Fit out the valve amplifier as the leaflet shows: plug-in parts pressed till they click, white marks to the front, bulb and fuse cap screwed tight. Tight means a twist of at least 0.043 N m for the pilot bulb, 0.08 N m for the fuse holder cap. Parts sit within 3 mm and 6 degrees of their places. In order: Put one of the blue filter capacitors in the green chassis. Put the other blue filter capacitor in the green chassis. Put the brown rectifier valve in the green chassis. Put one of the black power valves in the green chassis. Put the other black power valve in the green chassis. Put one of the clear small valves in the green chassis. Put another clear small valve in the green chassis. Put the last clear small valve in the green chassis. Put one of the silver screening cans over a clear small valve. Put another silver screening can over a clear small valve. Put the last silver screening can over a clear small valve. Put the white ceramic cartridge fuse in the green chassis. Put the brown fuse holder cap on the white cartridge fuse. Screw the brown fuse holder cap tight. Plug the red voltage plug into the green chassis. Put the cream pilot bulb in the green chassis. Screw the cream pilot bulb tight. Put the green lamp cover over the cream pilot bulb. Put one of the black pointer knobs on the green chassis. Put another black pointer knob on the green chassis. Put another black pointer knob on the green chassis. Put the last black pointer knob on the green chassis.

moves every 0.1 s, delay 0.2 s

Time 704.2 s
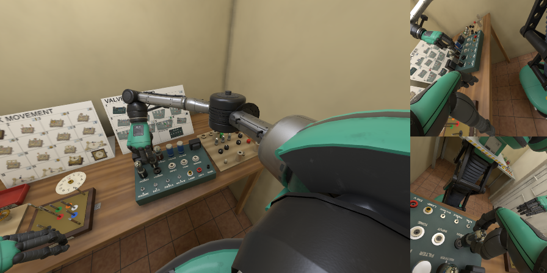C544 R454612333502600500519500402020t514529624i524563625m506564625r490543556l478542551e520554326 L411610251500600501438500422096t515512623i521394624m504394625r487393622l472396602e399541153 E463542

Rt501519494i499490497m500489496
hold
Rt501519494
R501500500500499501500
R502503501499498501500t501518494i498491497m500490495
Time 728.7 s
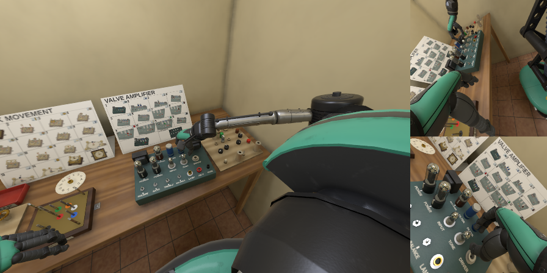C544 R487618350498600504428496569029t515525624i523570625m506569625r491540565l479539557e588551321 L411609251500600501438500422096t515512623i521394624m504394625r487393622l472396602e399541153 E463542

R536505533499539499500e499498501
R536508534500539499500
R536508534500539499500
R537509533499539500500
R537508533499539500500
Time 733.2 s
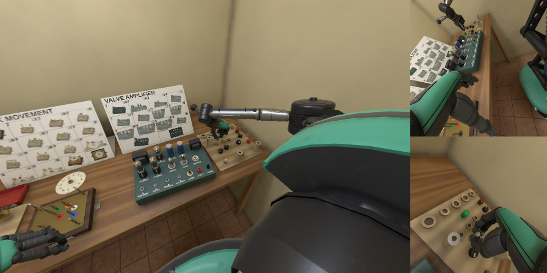C544 R522626379501600502575498566012t515534624i524560625m505561625r490541558l478541553e578558325 L411610251500600501438500422096t515512623i521394624m504394625r487393622l472396602e399541153 E463542

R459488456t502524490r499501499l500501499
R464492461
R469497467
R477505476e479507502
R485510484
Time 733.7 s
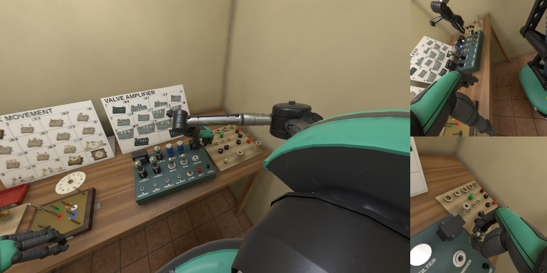C544 R502620357501600502575498566012t515534624i523560625m505561625r490543556l478542551e567562328 L411609251500600501438500422096t515512623i521394624m504394625r487393622l472396602e399541153 E463542

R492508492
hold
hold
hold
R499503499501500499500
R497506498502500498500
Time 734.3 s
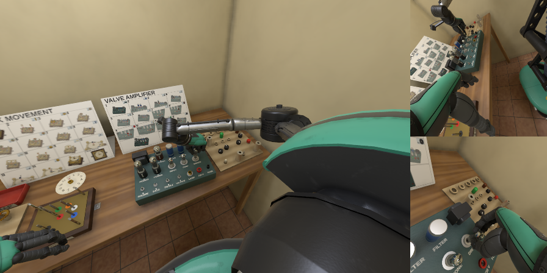C544 R496623351501600502575498566012t516534624i523560625m505561625r489543556l478542551e560565328 L411610251500600501438500422096t515512623i521394624m504394625r487393622l472396602e399541153 E463542

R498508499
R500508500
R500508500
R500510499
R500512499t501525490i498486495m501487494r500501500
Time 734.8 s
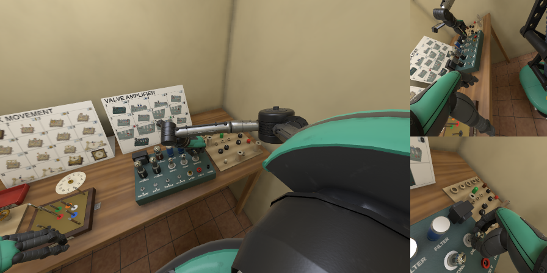C544 R495626351503600503575496566012t516534624i523560625m505561625r489543556l478542551e558566328 L411610251500600501438500422096t515512623i521394624m504394625r487393622l472396602e399541153 E463542

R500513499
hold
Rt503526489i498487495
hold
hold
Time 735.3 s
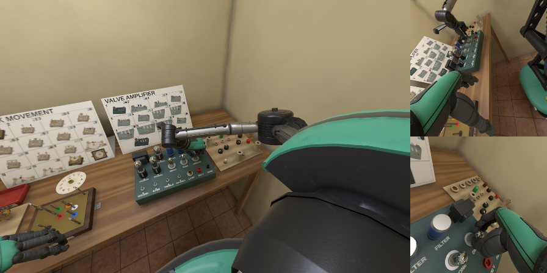C543 R495628352503600504575495566012t516534623i525559625m507562624r490543556l478542551e558567328 L410610251500600501438500422096t515512623i521394624m504394625r487393622l472396602e399541153 E463542

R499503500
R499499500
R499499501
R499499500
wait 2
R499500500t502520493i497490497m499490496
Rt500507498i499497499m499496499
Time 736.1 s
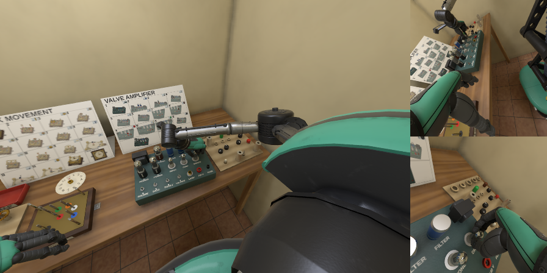C544 R495627351503600503575496566012t516534624i525560625m507562625r490543556l478542551e558567327 L411610251500600501438500422096t515512623i521394624m504394625r487393622l472396602e399541153 E463542

Rt500499500i500501500m500501500
R500501500t500499500
Rt500498500i500501500m501502500
Rt500498500i500502500m500502500
Rt500495500i500505500m500505500r500499501l500499501
Rt500495500i500505500m499505500r500500503l500500503
Ri499504500m499502500r500499504l500499504
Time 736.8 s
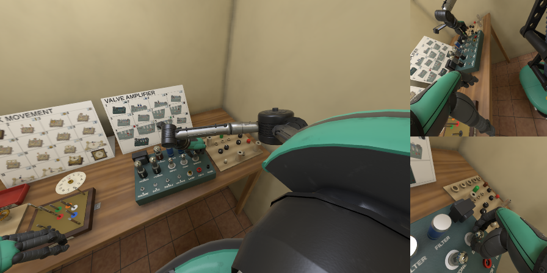C544 R495628351503600503575496566019t516530624i525563625m507565625r490543556l478542551e558567327 L411610251500600501438500422096t515512623i521394624m504394625r487393622l472396602e399541153 E463542

R500498500t500497500i499503500m499501500l501497504
R500491502t500494500i499506500m500504500r500497504l501498505
R502481504r500498504
R506475511r500499505
R511474520499500501500r500500502l501500501
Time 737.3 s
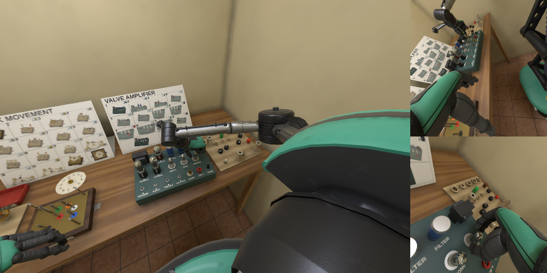C544 R495625352503600503575496566033t515523624i524571625m506571625r490540562l478539557e558567327 L411610251500600501438500422096t515512623i521394624m504394625r487393622l472396602e399541153 E463542

R518482532m500501500r500500502l501500501e516483503
R523491543
R526502548
R526509548499500501500
R523515543
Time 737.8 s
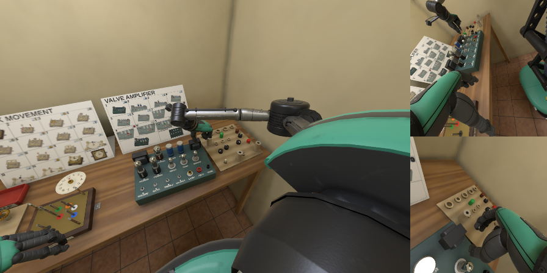C544 R503616367502600502575497566038t515521624i524573625m506573625r490540566l479539559e565560329 L411610251500600501438500422096t515512623i521394624m504394625r487393622l472396602e399541153 E463542

R519519536
R513522524
R507522514
R503516506
hold
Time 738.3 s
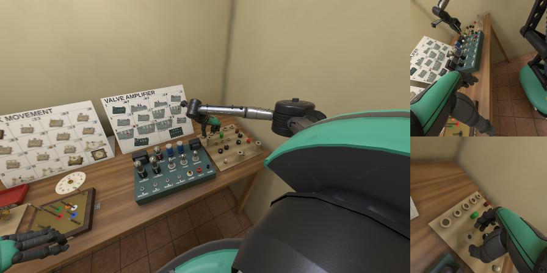C544 R514625385501600501575499566038t515521624i524573625m506574625r490540566l479539560e568560328 L411609251500600501438500422096t515512623i521394624m504394625r487393622l472396602e399541153 E463542

hold
hold
R500503499
R500508499499500500500
R500511500e497502500
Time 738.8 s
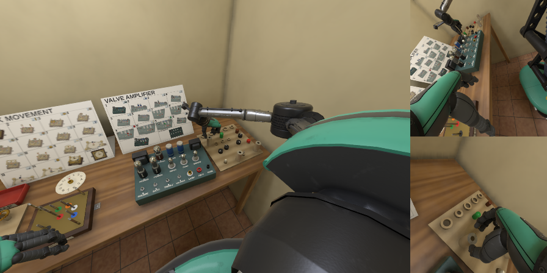C544 R514628386501600501575498566038t515521624i524573625m506574625r490540566l479539560e567561328 L411610251500600501438500422096t515512623i521394624m504394625r487393622l472396602e399541153 E463542

R500512500e497502500
R499512500e497502500
R500512499
R500507500
R500503500
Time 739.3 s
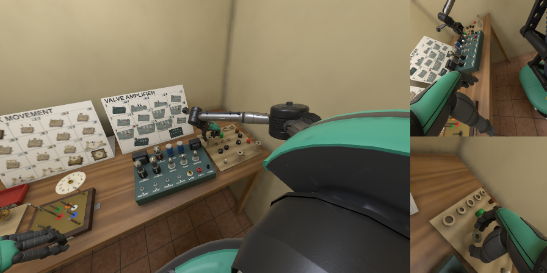C544 R514634386501600500575499566038t515521624i524573625m506574625r490540566l479539560e566562327 L411610251500600501438500422096t515512623i521394624m504394625r487393622l472396602e399541153 E463542

hold
hold
Rt500502500i500498500m500497500
Rt500507500i500492500m500492500
Rt500511500i500489500m500489500
Rt500502500i500499500m500499500
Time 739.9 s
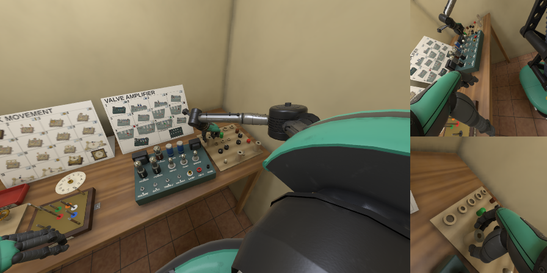C544 R514635386501600500575499566035t515522624i524572625m506572625r490540566l479539560e565563327 L411609251500600501438500422096t515512623i521394624m504394625r487393622l472396602e399541153 E463542

Rt501514496i499494498m499494497r500501498l500500498
Rt503528489i498487495m499487494r500500497
R500499500t504535485i498482494m499482492r500500497l501500497
R500492500t503532486i498482494r500500497
R500483500t503533486i497481494m500482493r500500497l501501498
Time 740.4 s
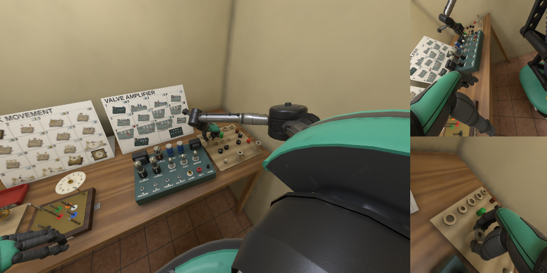C544 R514635386501600500575499566020t516530623i524566625m506566624r490540564l479539558e565563327 L411609251500600501438500422096t515512623i521394624m504394625r487393622l472396602e399541153 E463542

R500474500m500482492r500500497l500500498
R499467499500498500500t503533485r500500497l500500498
R496459495500496500500t503532486i497483494m500483493l500500498
R491456490500495500500t503531487i498484494m500484493r500501497l500501498
R479458479500495500500t502530487m500485493l500501498e498487504
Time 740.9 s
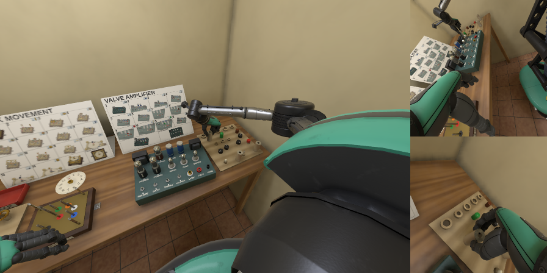C544 R514624385501600501574499568020t516530623i524564625m506565625r490540559l479540554e567560328 L411609251500600501438500422096t515512623i521394624m504394625r487393622l472396602e399541153 E463542

R468465468500494500500t502529488i498485494l500501498
R460477460499493500500t502528489i497486495m500485494r500501499
R456488456499494500500l500501499
R455493455499494500500e468505505
R455494455500493500500r499501499e465496506
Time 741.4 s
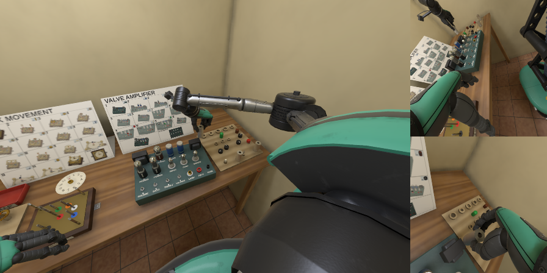C544 R499607371500600501566499575020t515530623i524564625m507565625r490541557l478541551e566556330 L411610251500600501438500422096t515512623i521394624m504394625r487393622l472396602e399541153 E463542

R457495457500493500500e464488506
R460497459500494500500e462483505
R466500464499496500500e464482503
R472503471499497500500t503528489r500501500e469484501
R480508480499498500500e477487500
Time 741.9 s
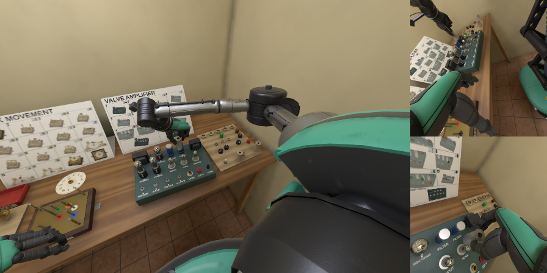C544 R477604349500600501557499582020t515530624i524564625m507565625r490542556l478542551e548553332 L411610251500600501438500422096t515512623i521394624m504394625r487393622l472396602e399541153 E463542

R487512487e483492499
R494509493e490496499
hold
hold
hold
